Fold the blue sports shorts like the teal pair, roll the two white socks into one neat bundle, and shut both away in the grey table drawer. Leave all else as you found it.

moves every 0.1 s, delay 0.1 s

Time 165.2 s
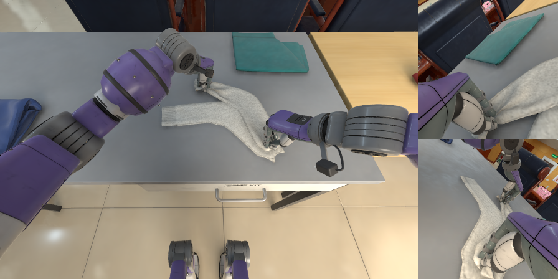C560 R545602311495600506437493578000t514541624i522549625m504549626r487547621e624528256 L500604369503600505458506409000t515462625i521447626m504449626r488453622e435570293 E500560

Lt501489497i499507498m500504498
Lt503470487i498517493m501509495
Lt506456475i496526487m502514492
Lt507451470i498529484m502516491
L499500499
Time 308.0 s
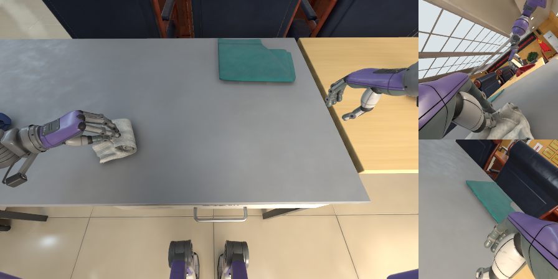C560 R588585327501600500460500592037t515521624i521572625m504573625r488572621e623501245 L437597314563572529435569470000t515460625i521445627m502449627r488453622e385563226 E500560

hold
L500501500
hold
hold
L500500500
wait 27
L500500500497500507500t507455472e496492500
L500499500494500513500t504468483i498520491m502507494r499492501e492483502
L499499499493500515500t501501498i500494499m501485499r498475502
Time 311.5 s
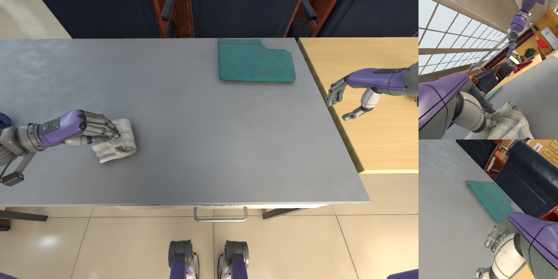C560 R588585327501600500460500591037t515521624i521572625m504573625r488572621e623501245 L437597314556579525428561467000t515460625i521445627m503449627r487451622e384559226 E500560

L499500499493500516500t500527500i500474499m500468499r498467500
L499500499493500517500t500535500i500469498m501473499r500471499
L499499500493500516500t500532500i499474498m501481499r502484498
L499500500492500516500t500514499i499490499m501492499r502493499
L499500499492501516500t500503500i499500500
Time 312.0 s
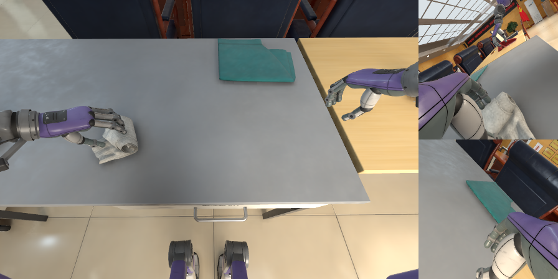C560 R588585327501600500460500591037t515521624i521572625m504573625r488572621e623501245 L435598313528595513414531461064t515493624i521412625m504416626r487415622e377539234 E500560

L499500499492501515500i500503500
L498500499493500516500t500498500
L499500499494500515500t500499500
L499500500494500514500
L499500500494499512500
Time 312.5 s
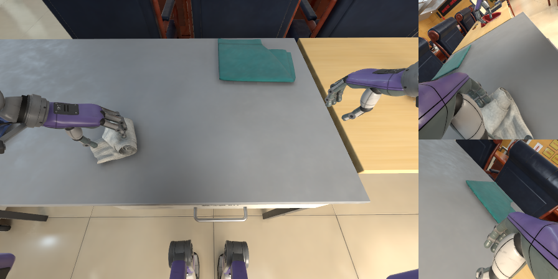C560 R588585327501600500460500591037t515521624i521572625m504573625r488572621e623501245 L433598313500600500409500459063t515492624i521415625m504414625r488414622e378540240 E500560

L499499500495499510500
L499497500497500506500
L499493500
L500487499i501500501
L500483500
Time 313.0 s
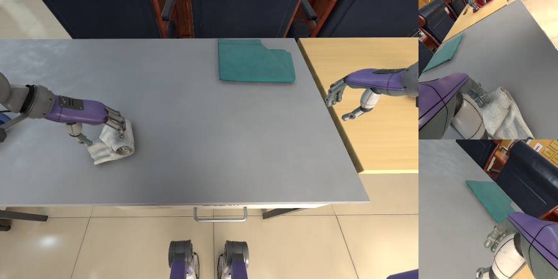C560 R588585327501600500460500591037t515521624i521572625m504573625r488572621e623501245 L433594312491599496409490459063t515492624i521414626m504414625r488414622e378543243 E500560

L501482501
L503481501501500499500
L505482502501500498500i499500499
L507483503
L507487503500500499500
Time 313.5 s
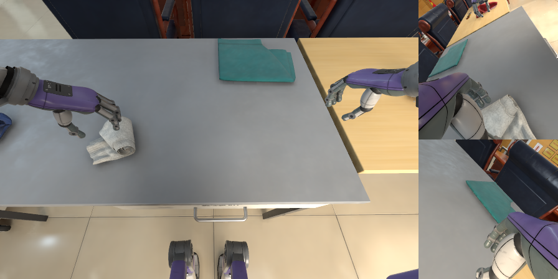C560 R588585327501600500460500591037t515521624i521572625m504573625r488572621e623501245 L435585313492600497409492458063t515492624i521415625m504414625r488414622e378541244 E500560

L505491502
L502496501500500499500
hold
hold
hold
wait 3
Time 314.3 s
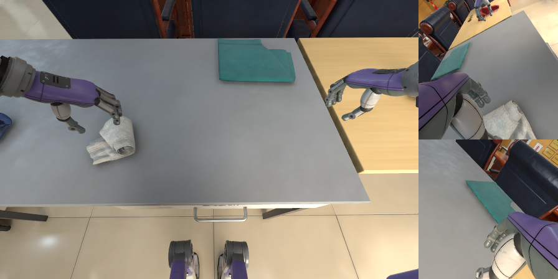C560 R588585327501600500460500591037t515521624i521572625m504573625r488572621e623501245 L436583314494600497409493459063t515492624i521414625m504414625r488414622e379542245 E500560

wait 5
Lt500503501i500495500m500499500
Lt500516499i500481496m500488498r500494499
Lt499530493i500470491m500474494r500484498
Lt500536484i500465484m500465487r500465489
Lt500528484i500474486m500468486r500465485
Lt499515488m500481489r500476488
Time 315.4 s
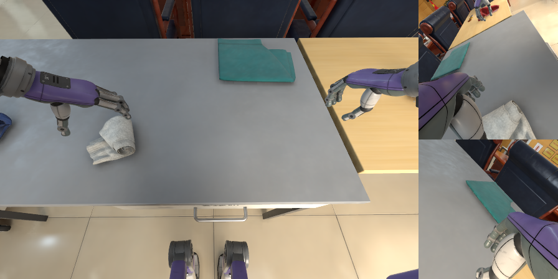C560 R588585327501600500460500591037t515521624i521572625m504573625r488572621e623501245 L436583314494600497409493459096t515530612i521376611m504379614r487382613e379542245 E500560

Lt501505495i500495496m500491494r500488492
Lt501502497r500494496
Lt501498502i500502502m500502502r500501501
L500502500t500491507i500508507m500508507r500509507
L499505499501499499500t500488510i500512510m500512510r500512510
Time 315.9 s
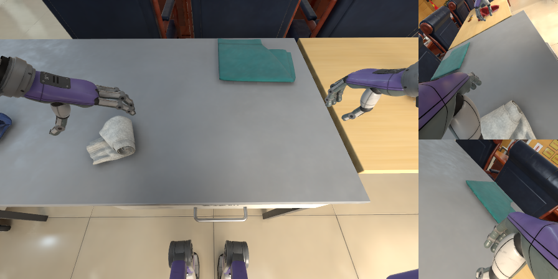C560 R588585327501600500460500591037t515521624i521572625m504573625r488572621e623501245 L436583314494600497409493459096t515533610i521373610m504373611r487373608e379543245 E500560

L498509497t500490508i500511508m500511508r500510508
L496512496501498498500t500495504i500503501m500501500r500504503
L497515497501497498500t500507495i500501501m500501501r500502501
L497516498501497498500t500503497i500501501m500502501
L498515498501498498500t500501499
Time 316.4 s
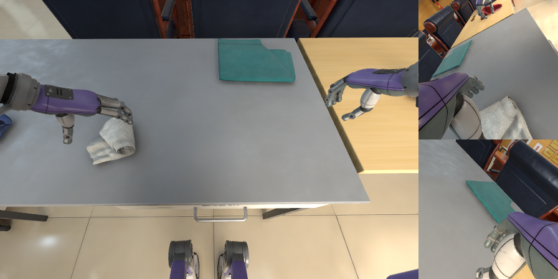C560 R588585327501600500460500591037t515521624i521572625m504573625r488572621e623501245 L435590312497600498411497455096t515528614i521382617m504382618r488383615e377537241 E500560

L499515499501499498500t500497501
L500516500t500496503
L500516500501500499500t500488505i500507503m500504501
L500513500t500499500i501500500m500500501
L499509499t500499501i500499500m500499500
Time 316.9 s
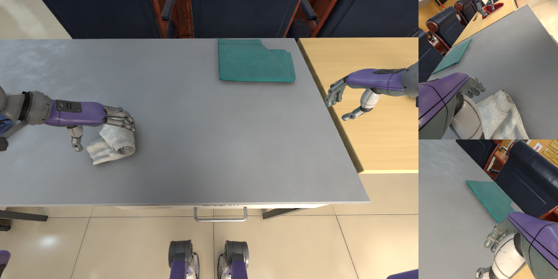C560 R588585327501600500460500591037t515521624i521572625m504573625r488572621e623501245 L434598312500600500411500454096t515519618i521387619m504386620r488383615e377539239 E500560

L500505500t500504499i500497499
hold
hold
hold
L500502500500500499500
L500504500
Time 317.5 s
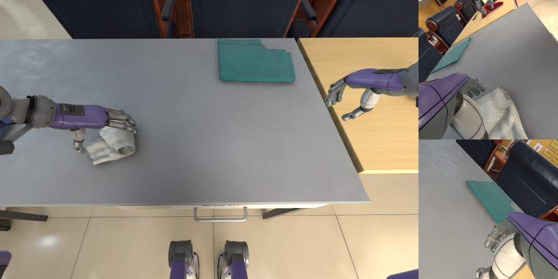C560 R588585327501600500460500591037t515521624i521572625m504573625r488572621e623501245 L434599312500600500411500454096t515522617i521384618m504384619r488383615e377540239 E500560

L500507500501500499500
L499509499501500498500
L499510499501500498500
L499510500501500499500
L500508500501500499500
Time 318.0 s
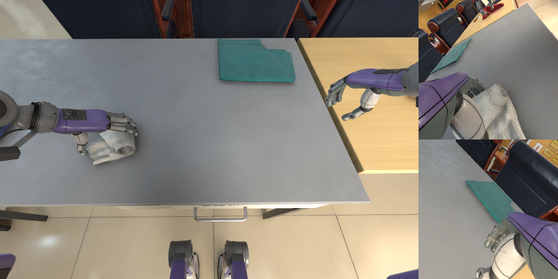C560 R588585327501600500460500591037t515521624i521572625m504573625r488572621e623501245 L434604312503600502411503454096t515523617i521384618m504384619r488383615e378541239 E500560

L500505500
L500503500500500499500
hold
hold
hold
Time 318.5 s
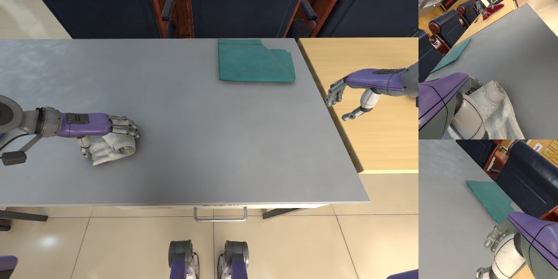C560 R588585327501600500460500591037t515521624i521572625m504573625r488572621e623501245 L434606312504600502411504454096t515523617i521384618m504384619r488383615e378542238 E500560

L501499501t500494504i500506504m500505504r500505503
L501498501t500489506i500511506m500511506r500511506
L502498501t500492503i500505502m500503501r500507504
L502498501t500476506i500514505m500508502r500509503
L502499501t500496502i500503502m500504502r500502501
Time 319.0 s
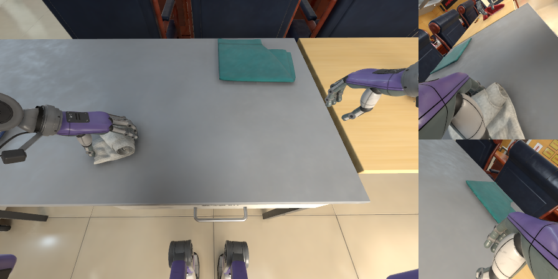C560 R588585327501600500460500591037t515521624i521572625m504573625r488572621e623501245 L435605312504600502411504454096t515511623i521394623m504391623r488392620e378543239 E500560

L502498501t500489503i500505502m500503502r500503501
L502498501500500501500t501473503i500515503m500509502r500504501
L502497501499500502500t500505498i500498499m500500501r500500501
L503497501498500504500t500513497m500499500r500499500
L503497501497500506500i500490497
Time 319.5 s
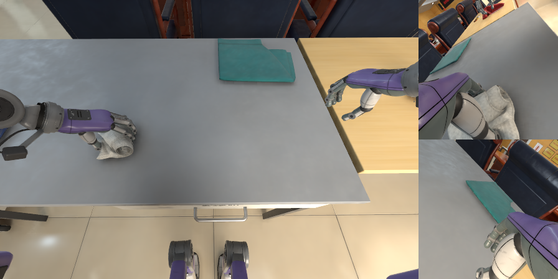C560 R588585327501600500460500591037t515521624i521572625m504573625r488572621e623501245 L436604313500600500411501454092t515504625i521399625m504396626r488395622e379545240 E500560

L503496502496500507500i500496499
L503496502496500507500
L502497501
hold
hold
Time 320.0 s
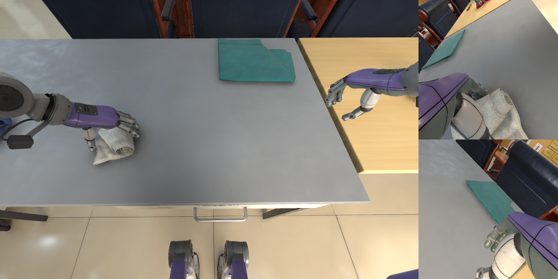C560 R588585327501600500460500591037t515521624i521572625m504573625r488572621e623501245 L437602313492600496412491454096t515511623i521395624m504395625r488395622e380549244 E500560

hold
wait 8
L501499501499500503500t500499501i500501501m500503500r500503500
L502497501497500505500t500493501i500507501m500509500r500509500
L504496502496500506500t500489501i500510501m500512500r500512500
L504497502497500507500t500487501i500510500m500512500r500512500
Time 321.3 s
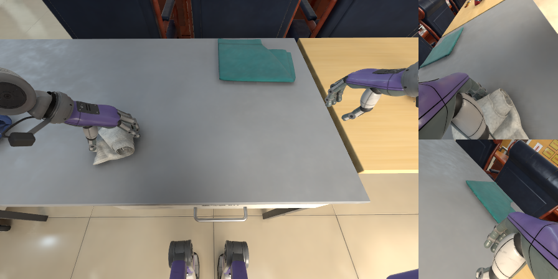C560 R588585327501600500460500591037t515521624i521572625m504573625r488572621e623501245 L437601313487599493412485454092t515508624i521401626m504401625r488401622e382552247 E500560

L504498502497500506500i500506499m500512500r500512500
L504498502497500505500i500508499m500512500r500512500
L503499502498500505500t500497498i500511500m500505500r500505500
L503499502498500504500t500492499i500510500m500504500r500504500
L504499502498500503500t500491500i500505500m500502500
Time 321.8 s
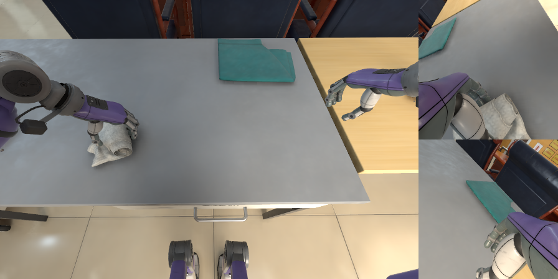C560 R588585327501600500460500591037t515521624i521572625m504573625r488572621e623501245 L439600314476596488415473455064t515495624i521416625m504417625r488417622e385556254 E500560

L504499502499500503500t500495500i500502500
L503500502499500503500t500495500i500504500m500502500r500504500
L504500502499500502500t501483498i500511499m500506499r500506500
L503501502499500501500t502474495i500516497m500509498r500506500
L504501502499500501500t501483497i500511498m500508499r500507500
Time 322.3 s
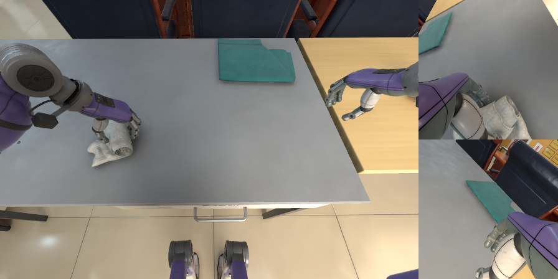C560 R588585327501600500460500591037t515521624i521572625m504573625r488572621e623501245 L441600315472595485416468456040t515479624i521426625m504422625r488422622e388558257 E500560

L504500502499500502500t500495500i500506500m500506500r500509500
L503500501t500503502i500502501m500504501r500509500
L503501501499500501500t500504502i500501501r500507500
L503501501499500502500i500501500m500503500r500505500
Lm500503500r500504500
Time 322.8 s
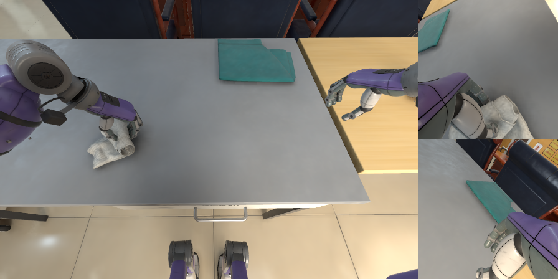C560 R588585327501600500460500591037t515521624i521572625m504573625r488572621e623501245 L442600316469594484417465457025t516472623i521434625m504430625r488434622e390560261 E500560

Lt499501500r500503500
L500500500i500501500r500503500
Lt499501500
hold
Lt500501500
hold
L500499500
L500495500500501500500
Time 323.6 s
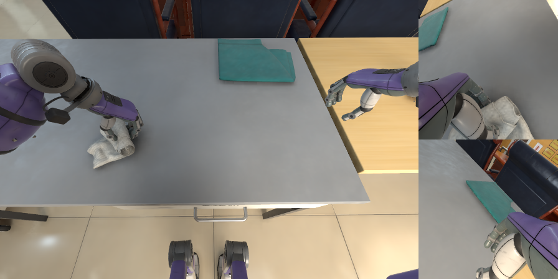C560 R588585327501600500460500591037t515521624i521572625m504573625r488572621e623501245 L443600316468593483417464457026t515475624i521434625m504433625r488438622e390560261 E500560

L500489500
L501484499500501501500
L501480499499502501500
L502479499499502501500
L502478500500503500500
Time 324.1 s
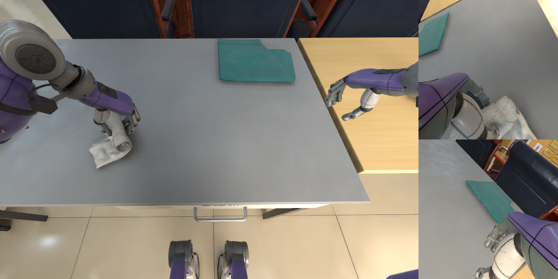C560 R588585327501600500460500591037t515521624i521572625m504573625r488572621e623501245 L443591316467593484416463459026t515475624i521434625m504433625r488438622e391558264 E500560

L503478500501504498500
L504479499501505496500
L504480498501506495500
L505479499502506495500
L507479499502505495500
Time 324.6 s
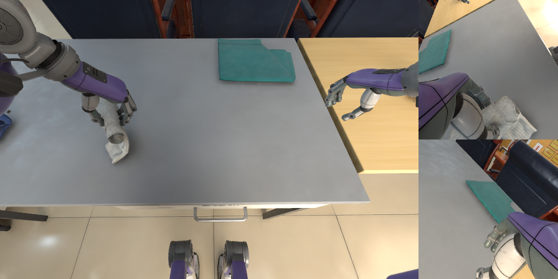C560 R588585327501600500460500591037t515521624i521572625m504573625r488572621e623501245 L445579315472595489410470467026t515475624i521434625m504433625r488438622e390555266 E500560

L509480499502505495500
L509481500501505495500
L508482500501505496500
L506487499501504497500
L505492499501503498500
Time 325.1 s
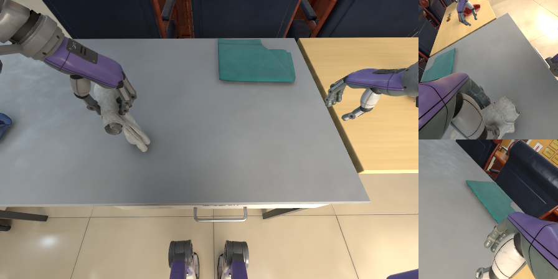C560 R588585327501600500460500591037t515521624i521572625m504573625r488572621e623501245 L450570315479598494406478475026t515475624i521434625m504433625r488438622e392553270 E500560

L502496500
hold
L500500500
hold
hold
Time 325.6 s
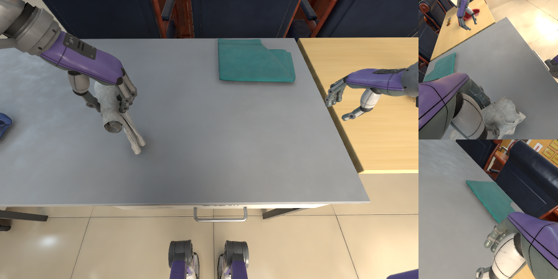C560 R588585327501600500460500591037t515521624i521572625m504573625r488572621e623501245 L451569315480598495405479476026t515475624i521434625m504433625r488438622e392553270 E500560

hold
hold
hold
hold
hold
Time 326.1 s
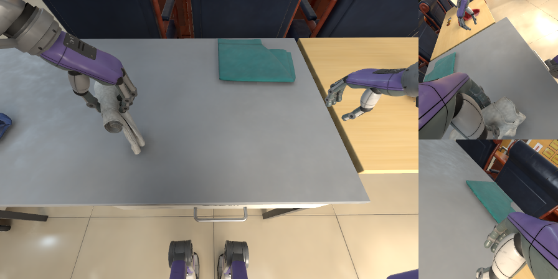C560 R588585327501600500460500591037t515521624i521572625m504573625r488572621e623501245 L451569315480598495405479476026t515475624i521434625m504433625r488438622e392553270 E500560

hold
hold
hold
hold
hold
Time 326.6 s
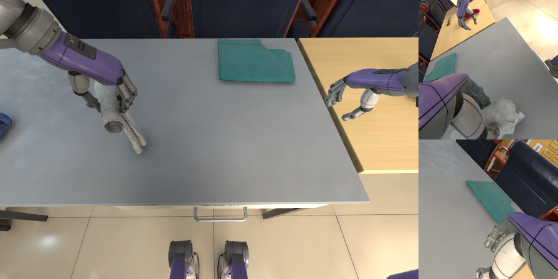C560 R588585327501600500460500591037t515521624i521572625m504573625r488572621e623501245 L451569315480598495405479476026t515475624i521434625m504433625r488438622e392553270 E500560

hold
hold
hold
hold
hold
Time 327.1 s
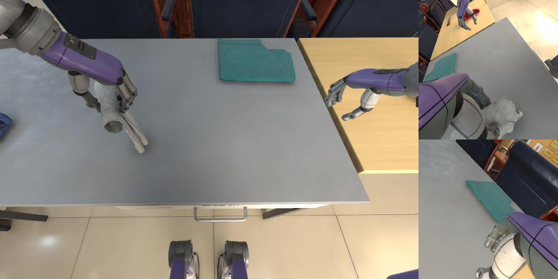C560 R588585327501600500460500591037t515521624i521572625m504573625r488572621e623501245 L451569315480598495405479476026t515475624i521434625m504433625r488438622e392553270 E500560

hold
hold
hold
hold
hold
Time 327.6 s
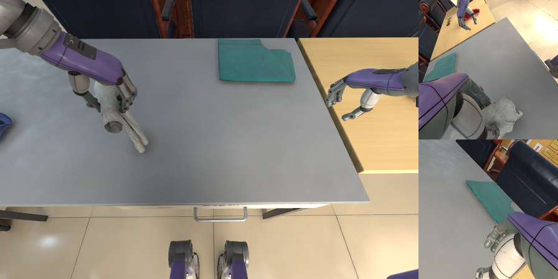C560 R588585327501600500460500591037t515521624i521572625m504573625r488572621e623501245 L451569315480598495405479476026t515475624i521434625m504433625r488438622e392553270 E500560

hold
B499500500
B494501500
B484504500
B473506500
B462508499
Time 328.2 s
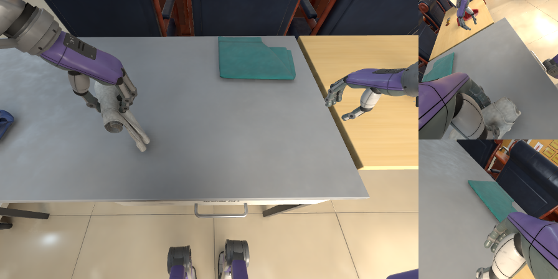C560 R588586327501600500460501591037t515521624i521572625m504573625r488572621e623501245 L451569315480598495405479476026t515475624i521434625m504433625r488438622e392553270 E500560

B452510499
B445512499
B440513499
B438514499
B437514500
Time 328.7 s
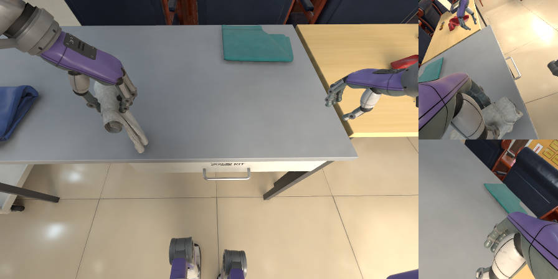C560 R588586327501600500460501591037t515521624i521572625m504573625r488572621e623501245 L451569315480598495405479476026t515475624i521434625m504433625r488438622e392553270 E500560

B440513500
B442512499
B448511499
B454510499
B464508500
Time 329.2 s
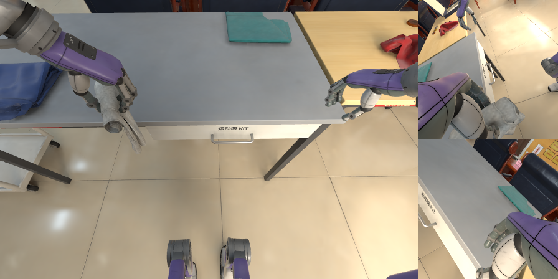C560 R588585327501600500460500591037t515521624i521572625m504573625r488572621e623501246 L451569315480598495405479476026t515475624i521434625m504433625r488438622e392553271 E500560

B474506500
B486503500
hold
hold
hold
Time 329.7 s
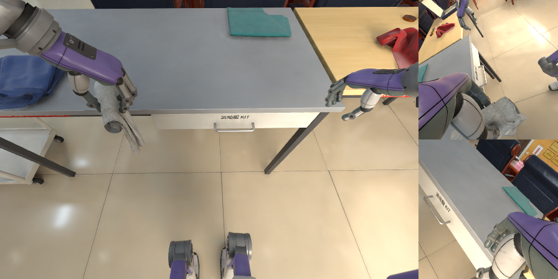C560 R588586327501600500460500591037t515521624i521572625m504573625r488572621e623501245 L451569315480598495405479476026t515475624i521434625m504433625r488438622e392553270 E500560

hold
hold
L500500500
hold
hold
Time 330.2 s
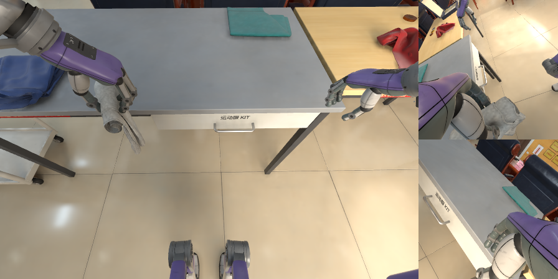C560 R588585327501600500460500591037t515521624i521572625m504573625r488572621e623501245 L451569315480598495405479476026t515475624i521434625m504433625r488438622e392553270 E500560

hold
hold
hold
hold
hold
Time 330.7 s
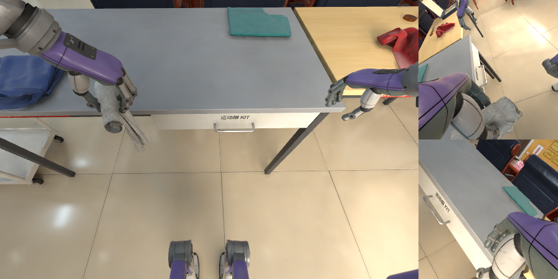C560 R588585327501600500460500591037t515521624i521572625m504573625r488572621e623501245 L451569315480598495405479476026t515475624i521434625m504433625r488438622e392553270 E500560

hold
hold
hold
hold
hold
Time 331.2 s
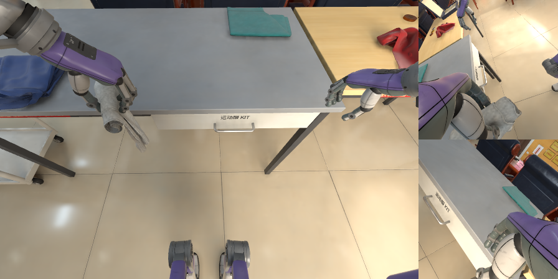C560 R588585327501600500460500591037t515521624i521572625m504573625r488572621e623501245 L451569315480598495405479476026t515475624i521434625m504433625r488438622e392553270 E500560

hold
hold
hold
R499502498499502502500
R496504496497504505500
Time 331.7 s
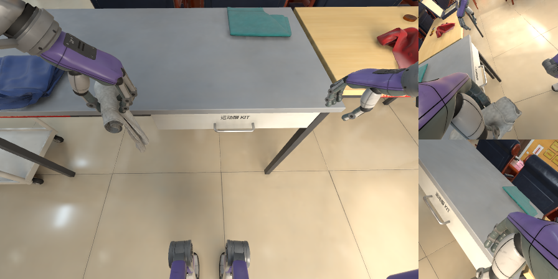C560 R588586326500600499461500592037t515521624i521572625m504573625r488572621e623501245 L451569315480598495405479476026t515475624i521434625m504433625r488438622e392553270 E500560

R493507493495507509500
R491510490492510513500
R487512487490513517500
R483514485487516521500e505518496
R478514483484519525500
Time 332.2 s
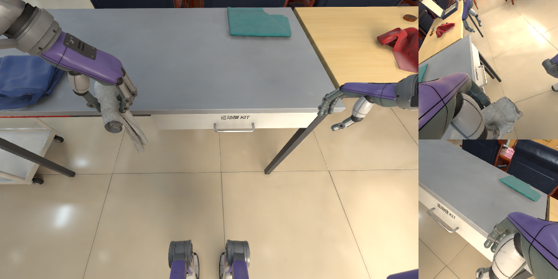C560 R579592319465592484483510598037t515521624i521572625m504573625r488572621e626509243 L451569315480598495405479476026t515475624i521434625m504433625r488438622e392553270 E500560

R475512482482521527500
R472510482479522530500
R468508483476524534500
R466504485473525537500
R465499487471525539500
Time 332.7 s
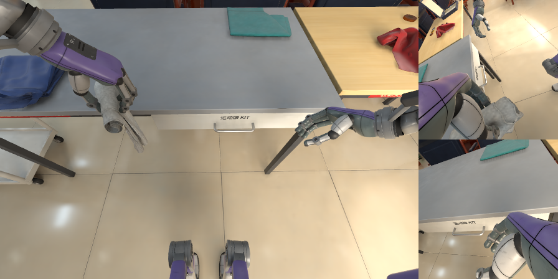C560 R560594310411542482507551585037t515521624i521572625m504573625r488572621e628525238 L451569315480598495405479476026t515475624i521434625m504433625r488438622e392553270 E500560

R466495490468524541500
R468492494465523544500
R471489497463523546500e493543487
R476488501462521548500e491540487
R482488505461518549500e488541487
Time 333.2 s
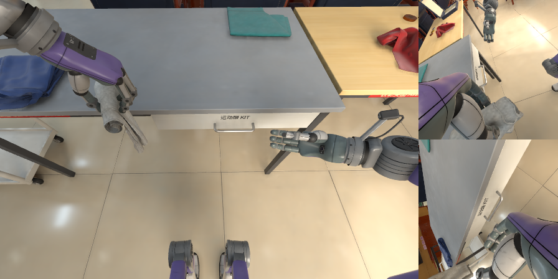C560 R545586309408465518475587542037t515521624i521572625m504573625r488572621e626547231 L451569315480598495405479476026t515475624i521434625m504433625r488438622e392553270 E500560

R486489508460516551500e484542486
R490493510460514553500e481542485
R495498511462512552500e479539486
R497503511463510553500e477537487
R498508510464508554500e474536487
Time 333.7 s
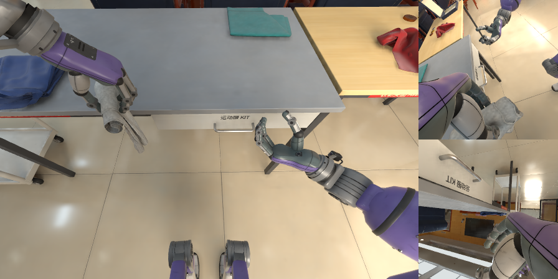C560 R543583317476439576408540503037t515521624i521572625m504573625r488572621e615569223 L451569315480598495405479476026t515475624i521434625m504433625r488438622e392553270 E500560

R498514510466507554500e472534488
R496519508469506553500e471531489
R493522505471504551500e471527490
R490524503473503549500e471524490
R488524501476504545500e472521491
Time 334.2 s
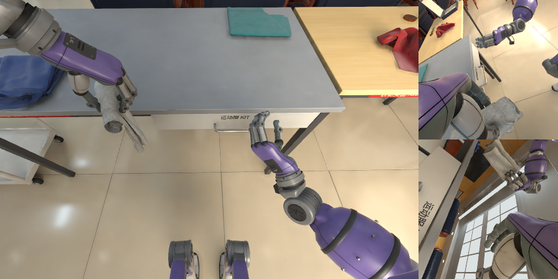C560 R541595322522495597416448516037t515521624i521572625m504573625r488572621e599585217 L451569315480598495405479476026t515475624i521434625m504433625r488438622e392553270 E500560

R485524500478504543500e472519492
R482523498480503540500e473516493
R482521497483503536500e476513494
R481519496485503532500e478511495
R482516496487502527500e481509496
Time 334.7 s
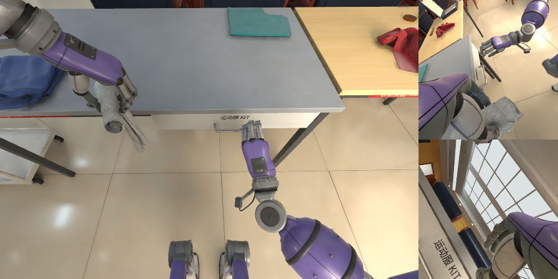C560 R531610320511546588476415547037t515521624i521572625m504573625r488572621e585593214 L451569315480598495405479476026t515475624i521434625m504433625r488438622e392553270 E500560

R484513497489501523500e484507496
R487509497492501518500e487506497
R490506497494501512500e491504499
R493504498496501507500e494502499
hold
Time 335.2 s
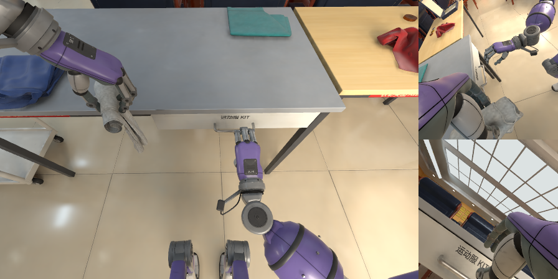C560 R524614318500557582498418557037t515521624i521572625m504573625r488572621e579596213 L451569315480598495405479476026t515475624i521434625m504433625r488438622e392553270 E500560

R499501500500500501500
hold
hold
Ri500501500
R501502503t500504500i500497500m500496500r500496500
R501504506
